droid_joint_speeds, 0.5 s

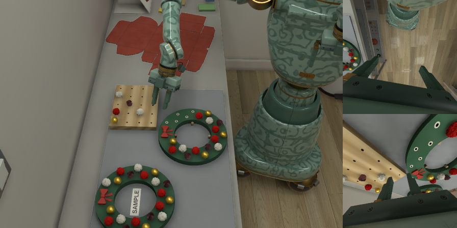R joints 60 90 -68 106 84 -60 55, 470 -523 96, 41 -10 -91, 24 97 0, 37. L joints 132 19 -94 118 149 -99 126, 348 28 311, 0 0 -100, 0 100 0, 110. Torso joints 260. Base. Camera 1392 -209 1105, -65 -19 -74, -28 96 0

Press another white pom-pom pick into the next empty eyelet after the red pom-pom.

[-0.04, -0.09, 0.03, -0.58, 0.40, 0.19, -0.84, 0.66, 0.00, 0.00, 0.00, 0.00, 0.00, 0.00, 0.00, 0.00, 0.000, 0.000, 0.000, 0.000]
